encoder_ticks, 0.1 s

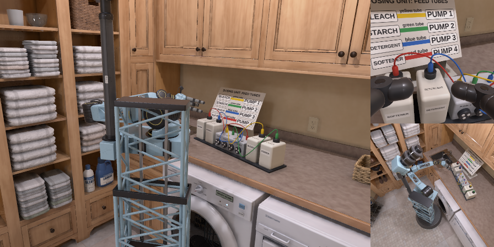R joints -72 98 -92 118 -117 -22 -55, 752 -68 1276, 52 -83 -22, -85 -53 0, 44, tips 0 -34 158, 30 124 157, 0 33 160, -30 125 157. Torso joints 724. Base. Camera -1172 -322 1669, 95 16 -27, 18 -98 2
1230,3165,999,3387,711,1796,1417,44,0,-34,158,30,124,157,0,33,160,-30,125,157,724,0,0,2048

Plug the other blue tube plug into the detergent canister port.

1224,3159,994,3388,687,1792,1434,46,0,-36,158,30,125,157,0,34,160,-30,125,156,724,0,0,2048
